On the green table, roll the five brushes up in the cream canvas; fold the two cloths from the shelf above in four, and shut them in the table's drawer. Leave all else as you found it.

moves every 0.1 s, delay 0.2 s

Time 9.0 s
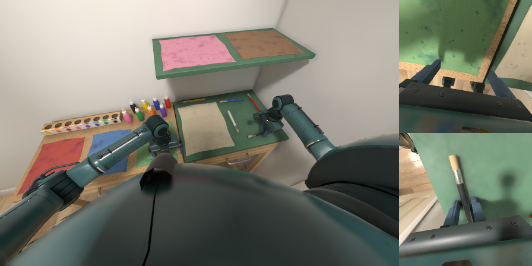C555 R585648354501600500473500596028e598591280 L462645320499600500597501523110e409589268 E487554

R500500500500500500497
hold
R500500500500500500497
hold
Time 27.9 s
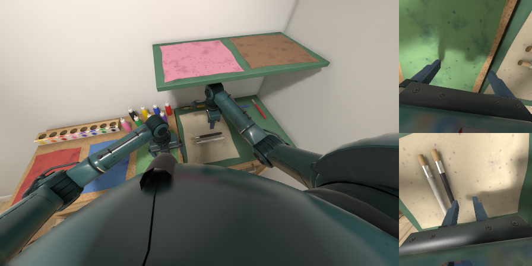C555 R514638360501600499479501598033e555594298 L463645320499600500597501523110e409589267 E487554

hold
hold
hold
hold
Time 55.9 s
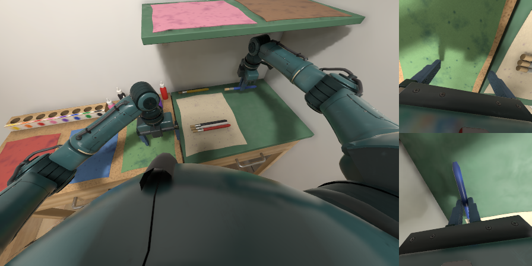C555 R552607396498598518514518403014e583554318 L462613320500600500597500523110e407580276 E487554

R471500462496499500500
R471500462496499500500
R471500462496498500500
R471501462495498499500
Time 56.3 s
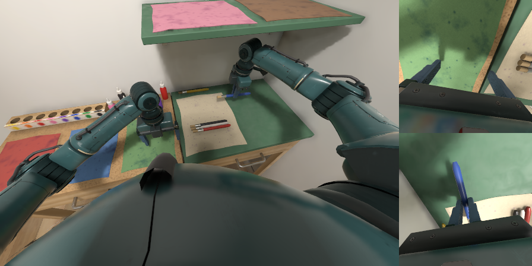C555 R539606378498599513516513402014e588558314 L462613320500600500597500523110e407580276 E487554

R471500462495499499500
R471500462496499500500
R471500462496498500500
R472500463496498499500
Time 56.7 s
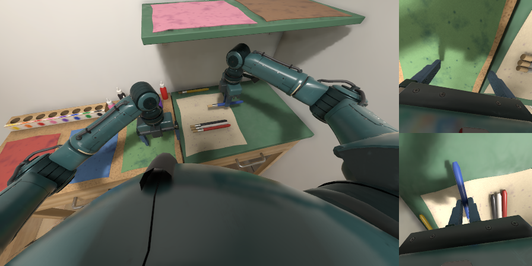C555 R528606364499600507518507402014e588559314 L462613320499600500597500523110e407580276 E487554

R473500465496499499500
R475501467496499500500e489503504
R481504475497499500500
R487506484
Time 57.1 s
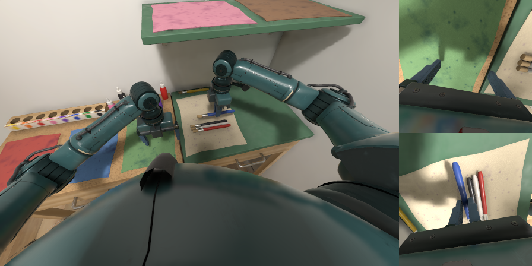C555 R517606349500600502520502402014e584562314 L463613320499600500597500523110e407580276 E487554

R493509493
R497510498
R499509500
R499507500
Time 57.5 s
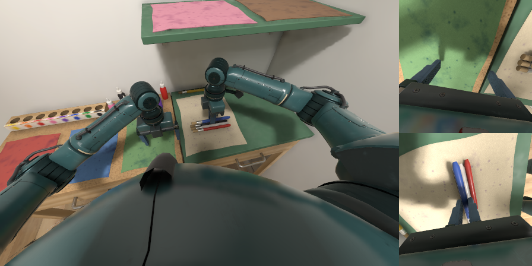C555 R512609343500600501521501402014e581564315 L462613320499600500597500523110e407580276 E487554

R499505500
R500504500
hold
R500501500
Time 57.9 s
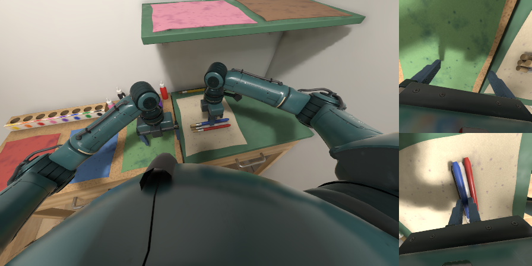C555 R512612343500600500521500402014e581565315 L463613320499600500597500523110e407580276 E487554

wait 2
R500501500
hold
R500501500
R500501500500500500507
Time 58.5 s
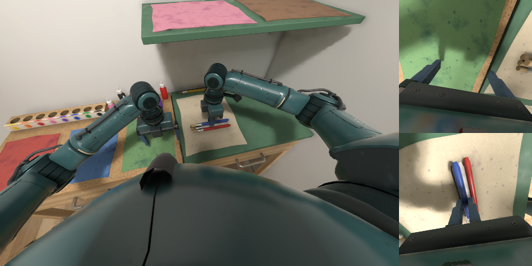C555 R511613343500600501521500402014e581566314 L463613320499600500597500523110e407580276 E487554

hold
hold
hold
hold
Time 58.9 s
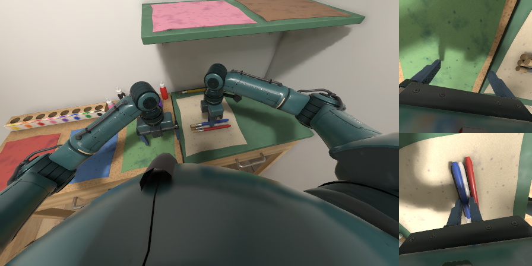C555 R512613343500600500521500402021e581566314 L462613320499600500597500523110e407580276 E487554

hold
R500498500
R500497500
R500495500
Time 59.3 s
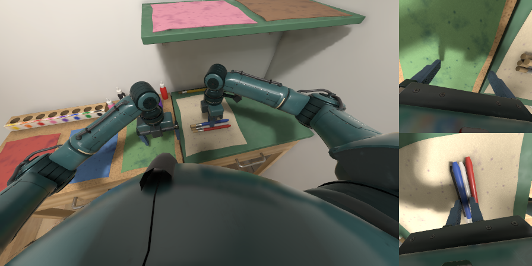C555 R512613343500600500521500402021e581566314 L462613320499600500597500523110e407580276 E487554

R500493501
R499491505
R497492510502500500503
R494494519504500501500
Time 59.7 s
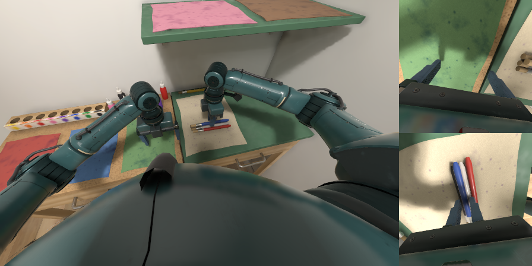C555 R512611343500600501521501402021e581565315 L462613320499600500597500523110e407580276 E487554

R491496528505500501500
R489498537507500501500
R487500542508500502500
R486501544509500502500
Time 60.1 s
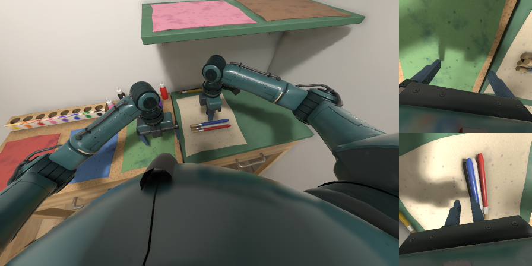C555 R509608352499600506521506402024e576563318 L462613320499600500597501523110e407580276 E487554

R486500545509500502503
R486500546509500502500
R486500546509501502500
R486500546509501502500
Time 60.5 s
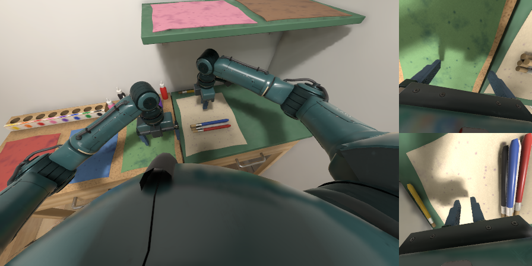C555 R503609369497599516521517404026e569561320 L462613320499600500597501523110e407580276 E487554

R486500545510500502500
R488500541509500502500
R490500534507500502500
R492500525506500501500
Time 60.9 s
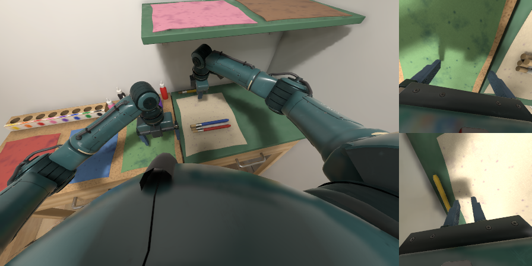C555 R497609390494595530519530407027e554558322 L463613320499600500597501523110e407580276 E487554

R495500516
R498500508502500500500
hold
hold
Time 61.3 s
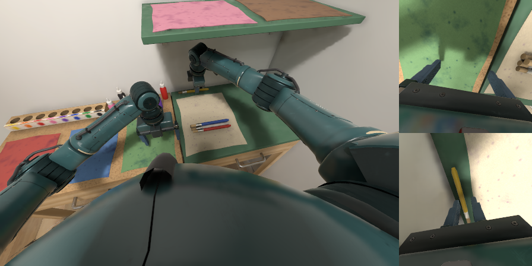C555 R494609399493593535519536409027e548557323 L463613320499600500597501523110e407580276 E487554

hold
R497504502
R495507505499500500497
R493510507498500500500
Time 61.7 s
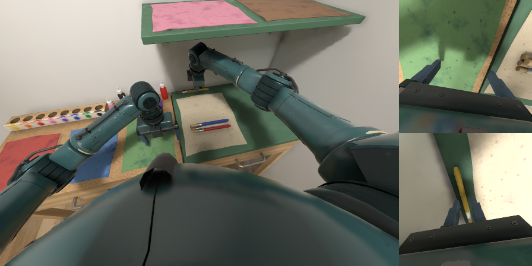C555 R494609400493593536519537409027e546556323 L462613320499600500597500523110e407580276 E487554

R493511509
R495510507499500500500
R497507504
R499505502
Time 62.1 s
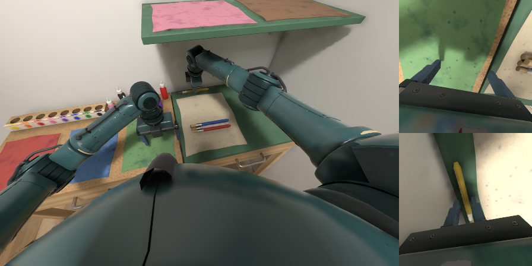C555 R491614403493594534519535408027e536554321 L463613320499600500597501523110e407580276 E487554

R499504502500500500497
R500504502
hold
hold
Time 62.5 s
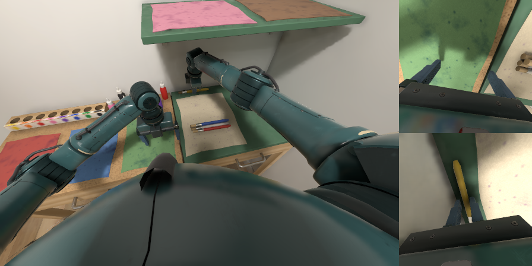C555 R491616404493594533519534408021e531553320 L462613320499600500597500523110e407580276 E487554

hold
R500502500
R500502500500500500497
hold
R500502500500500500497
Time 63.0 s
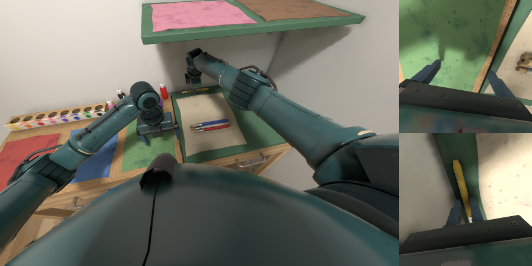C555 R491616404493594534519534408020e530553320 L462613320499600500597500523110e407580276 E487554

hold
R500501500500500500497
hold
R500501500500500500497
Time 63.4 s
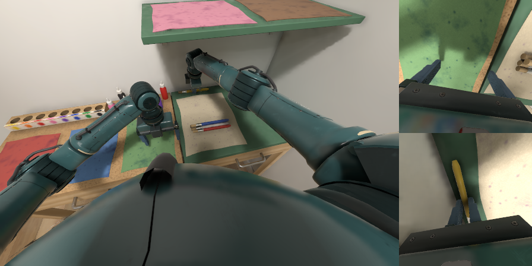C555 R491616404493594534519534408014e530553320 L462613320499600500597500523110e407580276 E487554

hold
hold
R500499499
R501495498
R501490497
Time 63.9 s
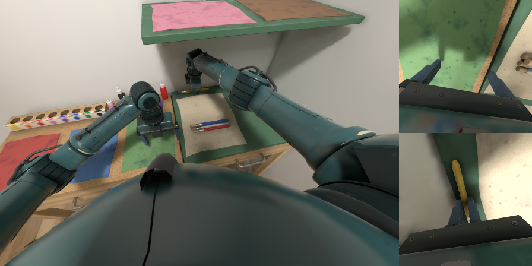C555 R491616404493594534519535408014e531553320 L462613320499600500597500523110e407580276 E487554

R502486495
R502484493
R503484491
R505487484501500501500e533503505
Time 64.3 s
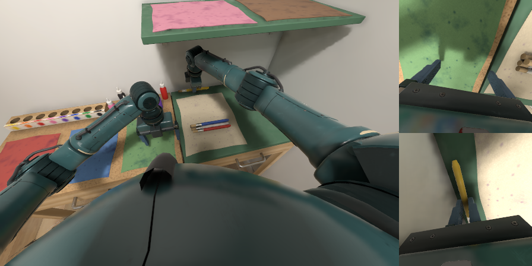C555 R491612402493594534519535408014e537554322 L462613320500600500597500523110e407580276 E487554

R508491475502500501500
R512496466502500501500
R513498460502500501500
R514499458503500500500
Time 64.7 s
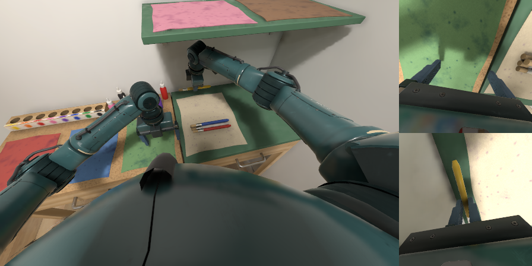C555 R494607394492593536519537409014e556558323 L462613320500600500597500523110e407580276 E487554

R514499457503500500500
R514499458503499501500
R514500458503499501500
R514500458502500501500
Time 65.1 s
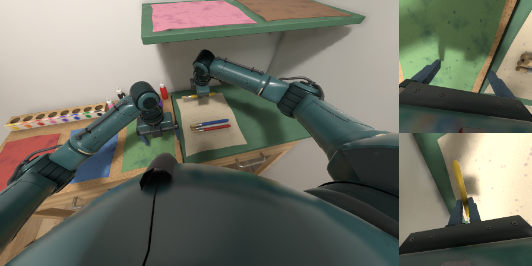C555 R499606378492591540518541411014e569561320 L462613320500600500597500523110e407580276 E487554

R514499457502500500500
R514499458503500500500e525500489
R514499458503500501500
R513500461503500501500
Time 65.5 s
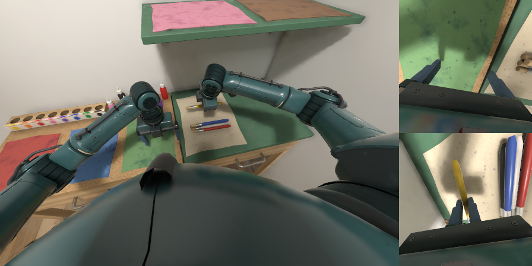C555 R506605358490589545519546413014e585564313 L462613320500600500597500523110e407580276 E487554

R512502465502499500500
R509505474501500500500
R505507484501500500500
R502510493
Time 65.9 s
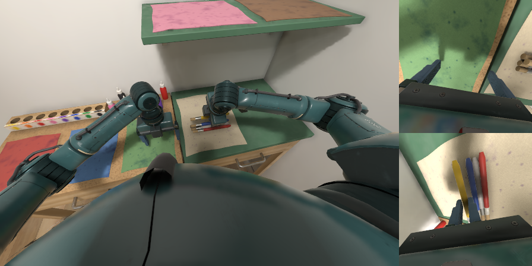C555 R511605342489587548519550415014e593565308 L462613320500600500597500523110e407580276 E487554

R501511498
R500510500
R500507500
R499505500
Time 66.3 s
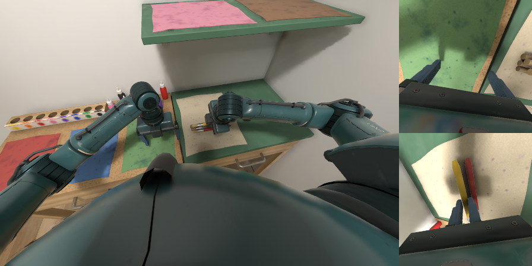C555 R513609340489586549518550416014e593567307 L462613320500600500597500523110e407580276 E487554

R500503501
R500502500
R500501500
hold
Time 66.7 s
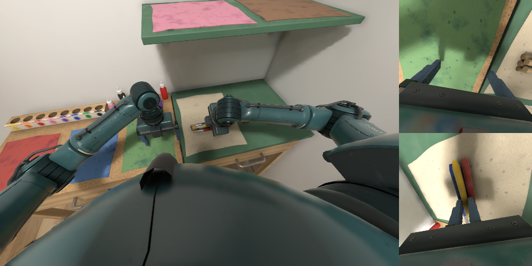C555 R512611340489587549518550415014e593568307 L462613320499600500597500523110e407580276 E487554

hold
R500501500
hold
hold
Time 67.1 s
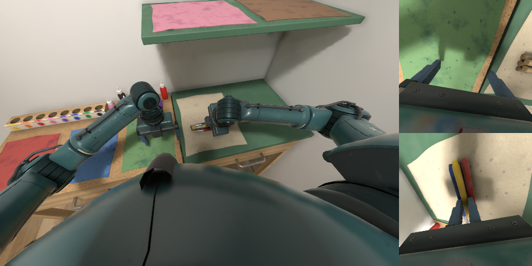C555 R512612340489587549518550415014e593568307 L462613320499600500597500523110e407580276 E487554

R500501500500500500506
hold
R500501500
hold
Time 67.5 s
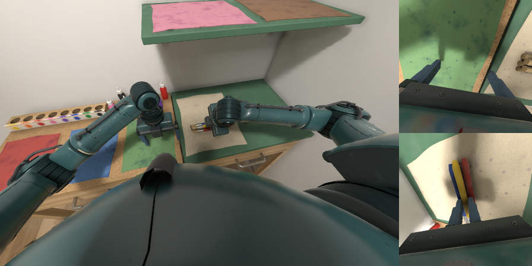C555 R512612340489586549518550416017e593568307 L463613320499600500597500523110e407580276 E487554

hold
hold
R501500500
R501499499
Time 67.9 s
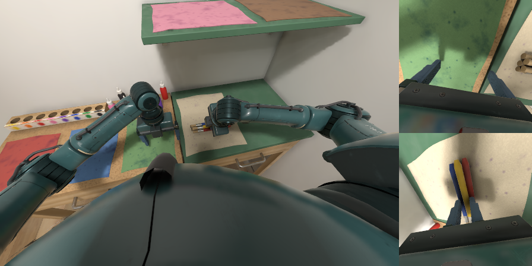C555 R512612340489586549518550416020e593568307 L463613320499600500597500523110e407580276 E487554

R501497499
R501495498
R502492496499500500500
R504492494498500500505
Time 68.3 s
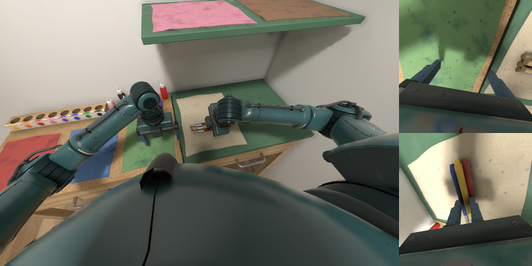C555 R513611339489587549518550415020e593568307 L462613320499600500597500523110e407580276 E487554

R508493493496500499500
R513496492494500499510
R518497490492500498500
R521498489490500498508
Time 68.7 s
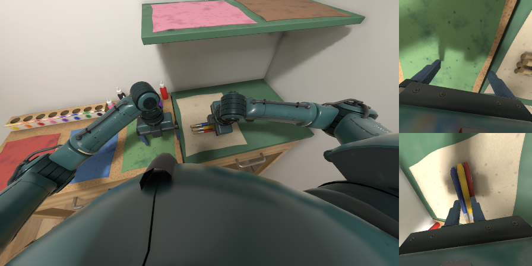C555 R515608337490589545519546413030e595566306 L462613320500600500597500523110e407580276 E487554

R523499488489499498500
R523499488489499498506
R521499489490500497500
R518499491491500497500
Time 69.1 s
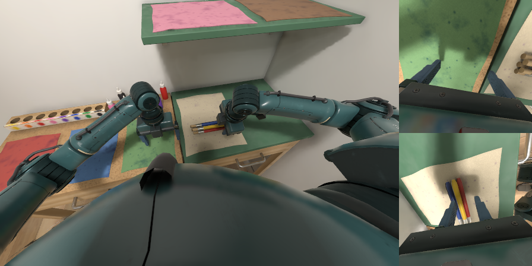C555 R525607331492595530521531407048e604561302 L462613320500600500597500523110e407580276 E487554

R513500494493500498500
R509500496496500499500
R504500498498500500500
R501500499499500500503
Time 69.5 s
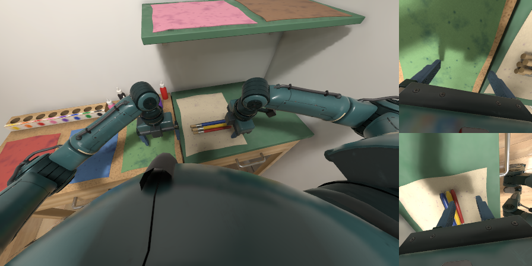C555 R531607328495598521522521405048e607558300 L462613320499600500597500523110e407580276 E487554

hold
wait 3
L499500500 B500500499
R497500501500499500500 L497500499 B500500497
R494500502500498500500 L495500498500499500500 B500500493
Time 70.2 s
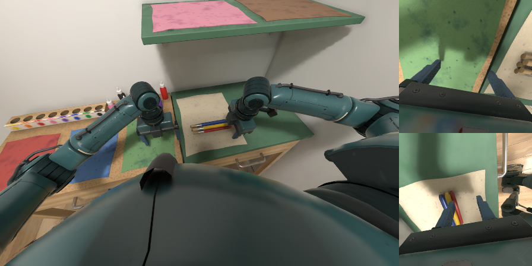C555 R532607328495598520522520404051e607558300 L462613320499600500597500523110e407580276 E487554

R492500503500498500500 L493500497500498500500 B500500489
R490500503500497500500 L490500496500497500500 B500500485
R488500503500496500500 L488500495500496500500 B500500482
R486500503500496500500 L487500494500496500500 B500500480
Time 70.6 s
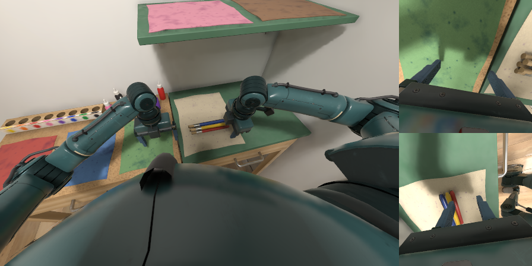C555 R529607329495598520524520405051e605559302 L460613319500600500597500525110e405580274 E487554

R485500503500496500500 L486500494500496500500 B500500479
R484500503500496500500 L486500493500496500500 B500500479
R483500503500496500500 L486501493500495500500 B500500478
R484500503500496500500 L487500493500496500500 B500500479
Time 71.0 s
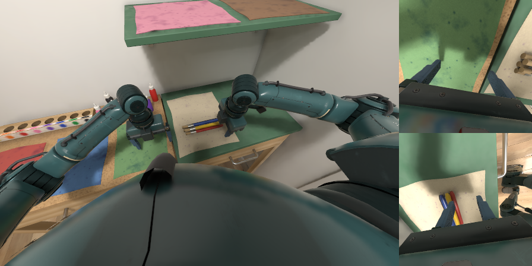C555 R523607330494598519530520407051e600561305 L454613317500600500595500531110e401581270 E487554

R486500503500496500500 L488500493500496500500 B500500480
R487500502500496500500 L489500493500496501500 B500500482
R489500501 L491500495500497500500 B500500484
R491500501500498500500 L493500496500498500500 B500500488
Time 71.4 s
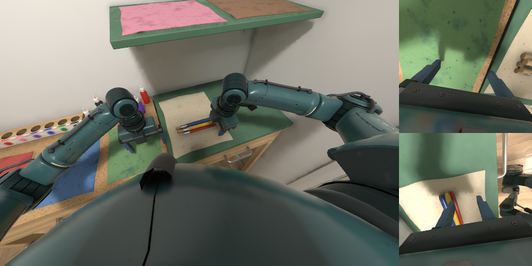C555 R516607331493598519536520409051e594563309 L449613313499600500593500537110e396581266 E487554

R494500501 L495500497 B500500492
R497500501501499500500 L497500498499499500500 B500500496
R499500500
hold
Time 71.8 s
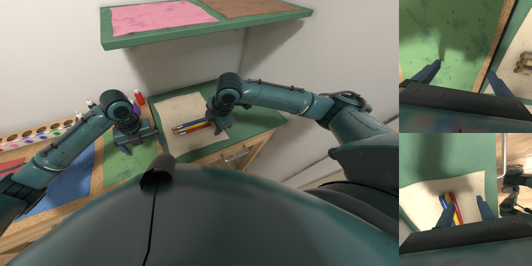C555 R513607332492598519538520410051e591563310 L446613312499600500592500539110e394581264 E487554

hold
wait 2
R500501500e500497499 L500501500e500497498
Re501494498 Le500493496
Re501491497 Le500489495
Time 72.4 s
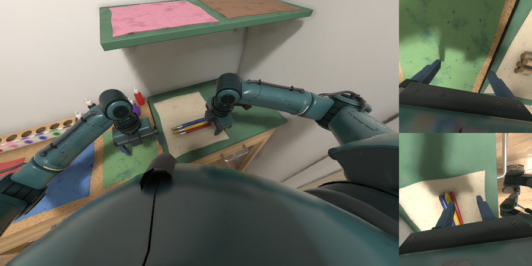C555 R513607332492598519538521410051e591563310 L446613312500600500592501539110e394581264 E487554

Re501490496 Le500488495
R500500500e501490496 Le500488495
Re500491497 L500500500e501490495
R500500500 L500499500e501493497
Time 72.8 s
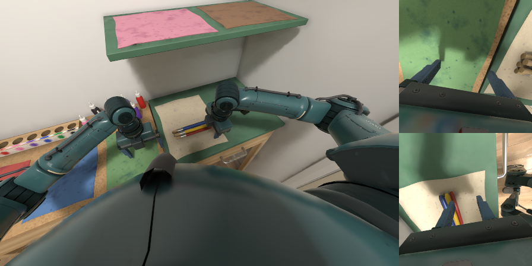C555 R513614332492598519538521410051e591566309 L446621312499600500592501539110e394583262 E487554

Le500496499
hold
hold
L502499500500502500500
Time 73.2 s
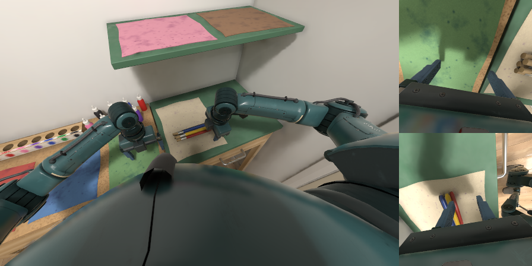C555 R513617332492598519538521410051e591567308 L446623312499600500592501539110e394584261 E487554

L503498500500504500492e498494504
R500500499499500500500 L506497500500507500500e498492506
R500501499498500499497 L508496500500511500489e498491508
R501502499498500499500 L510495500500514499500e500493509
R501502498498500499500 L511494500500515499493
